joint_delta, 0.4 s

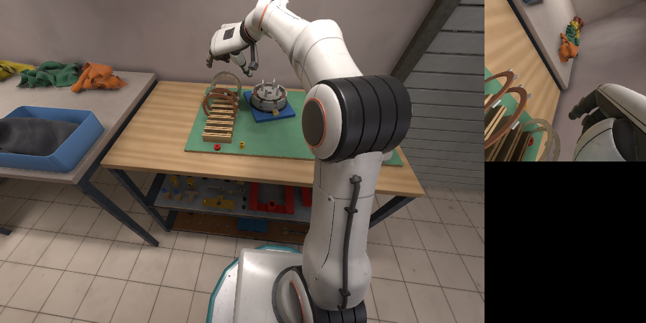R joints -15 23 72 25 53 -108, 767 286 944, 54 1 -84, 14 98 10, 100, tips 21 -16 175, 21 148 176, 9 62 105, -14 58 93, -30 55 85. Torso joints 253. Base. Head 5 52. Camera 17 164 1313, 62 6 -78, 9 -100 0

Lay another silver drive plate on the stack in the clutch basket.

R479505527515473391499t500500500m500500500r500500499l500500500 B500500500
